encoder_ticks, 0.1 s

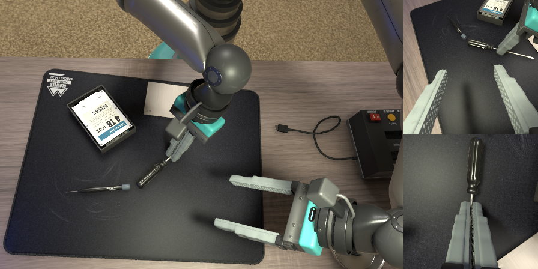R joints 69 -19 -85 67 -133 93 88, 397 201 18, 34 -3 -94, -7 -100 1, 2. L joints 36 68 -23 74 117 -87 105, 431 335 131, 25 -73 -64, -95 -32 0, 60. Torso joints 131. Camera 584 301 632, -38 -13 -92, -63 76 16
2831,1832,1083,2815,533,3104,3047,2,2461,2820,1789,2895,3381,1062,3247,60,131

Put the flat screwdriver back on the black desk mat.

2830,1834,1085,2813,537,3102,3044,20,2462,2820,1789,2895,3381,1061,3247,60,131
